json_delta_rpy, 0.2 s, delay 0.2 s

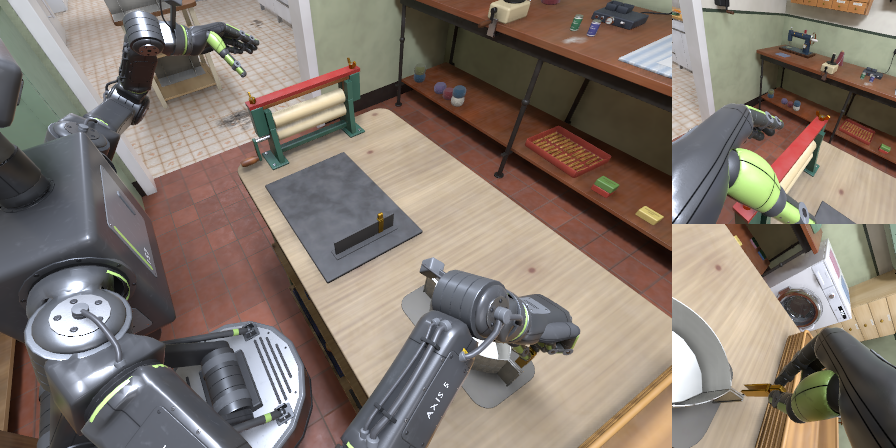R 566 -475 152, 7 -35 -93, 100 -1 8, 0, tips 16 37 125, 16 56 126, 6 44 66, -10 42 59, -22 40 53. L 453 338 350, 65 -35 -67, -59 -79 -16, 96, tips 15 12 123, 21 -106 124, 4 -106 125, -13 -107 122, -28 -104 102. Base. Camera 255 -518 691, 26 60 -76, 87 -49 -9

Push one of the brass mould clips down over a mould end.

{"right": {"position": {"x": -1.3, "y": 0.9, "z": -5.1}, "rotation": {"roll": -0.3, "pitch": 3.2, "yaw": 1.7}, "thumb": {"thumb_x": -1.0, "thumb_y": -0.2, "thumb_z": -0.4}}}
